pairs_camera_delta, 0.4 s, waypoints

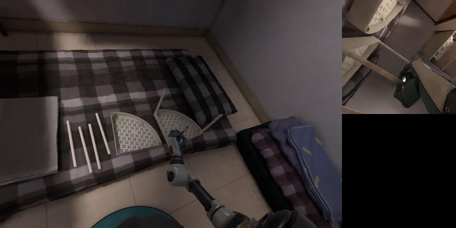R 57 97 810, 58 -58 57, -74 -67 6, 1, tips 16 35 105, 19 58 107, 7 44 63, -10 41 58, -21 38 54. Base. Head -36 35. Camera 1022, 29 -48 -82

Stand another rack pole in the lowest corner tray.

position x=+0 y=+2 z=+3 rotation rx=-0.3 ry=+0.1 rz=-0.1 grip=+14 thumb thumb_x=-1 thumb_y=-12 thumb_z=+0 index index_x=-2 index_y=+12 index_z=+0 middle middle_x=+0 middle_y=-1 middle_z=+3 ring ring_x=+0 ring_y=+0 ring_z=+2 little little_x=+0 little_y=+0 little_z=+1 | base forward=+0 left=+0 turn_left=+0.0
